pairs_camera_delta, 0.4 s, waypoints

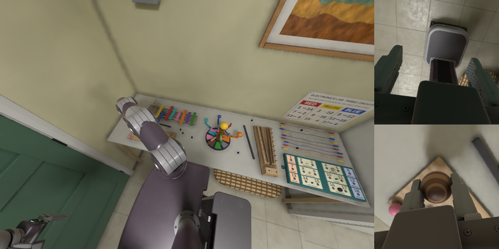R -434 -9 1020, -13 42 90, 71 -60 38, 40. L -506 407 464, 0 53 85, 26 -82 51, 94. Base. Head -75 58. Camera 923, 0 -53 -85

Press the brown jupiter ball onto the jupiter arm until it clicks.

R: position x=+69 y=-4 z=-46 rotation rx=-4.8 ry=+11.9 rz=+21.4 grip=-10 | L: position x=+0 y=+0 z=+0 rotation rx=+0.0 ry=-0.1 rz=+0.0 | base forward=+0 left=+0 turn_left=+0.0
